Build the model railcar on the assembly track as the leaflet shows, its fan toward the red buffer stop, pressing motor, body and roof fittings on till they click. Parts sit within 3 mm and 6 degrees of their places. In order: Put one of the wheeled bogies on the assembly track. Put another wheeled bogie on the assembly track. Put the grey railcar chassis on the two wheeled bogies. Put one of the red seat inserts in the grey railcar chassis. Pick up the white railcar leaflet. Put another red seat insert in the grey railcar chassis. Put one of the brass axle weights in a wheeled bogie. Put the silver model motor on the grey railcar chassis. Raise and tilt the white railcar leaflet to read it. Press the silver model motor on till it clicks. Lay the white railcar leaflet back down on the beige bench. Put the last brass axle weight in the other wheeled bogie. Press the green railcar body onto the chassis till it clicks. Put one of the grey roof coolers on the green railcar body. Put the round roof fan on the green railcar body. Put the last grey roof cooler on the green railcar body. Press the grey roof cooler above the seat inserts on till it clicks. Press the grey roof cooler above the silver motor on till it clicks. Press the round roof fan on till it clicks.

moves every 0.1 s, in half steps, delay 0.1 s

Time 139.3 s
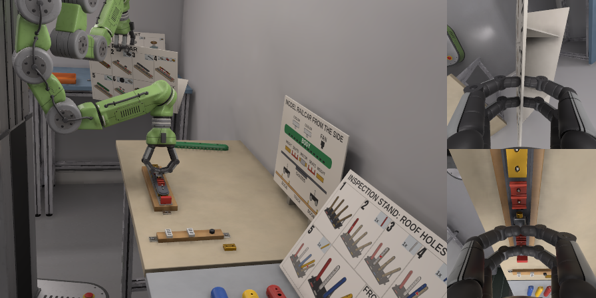C519 R465655620507597475597500526000t518493631i518505631m482505631r482493631e392608604 L402587803508594533521466592000t519506630i518492629m482491629r482506630e384575722

R499512498
R499512498i500496498m500496498
R497516497t500505498i500492496m500492495r500508496
R497520497t500508496i500488493m500487492r500513492
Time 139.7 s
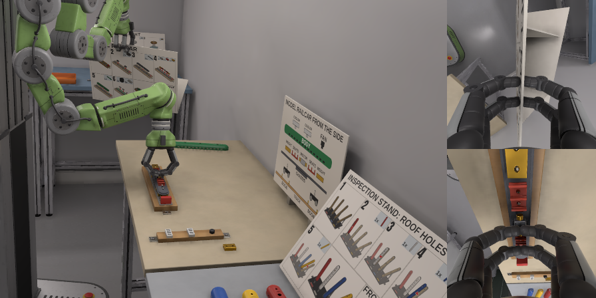C519 R465656620507597476597499526000t518493629i518505630m482505631r482493631e392608603 L401587803508594533521466592000t519506630i518492629m482491629r482506630e384575722

R497524497i500487493
R497524497i500488494m500487492r500513492
hold
R495518497
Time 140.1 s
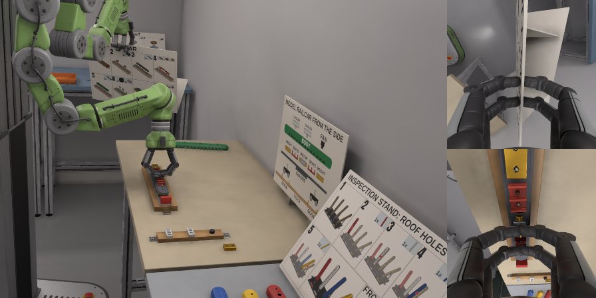C519 R465657620508597477596499526000t518493628i518504628m482504631r482493631e392608603 L401587802508594533521466592000t519506630i518492629m482491629r482506630e384575722

R495510497
R495500497
R497490497
R497482497
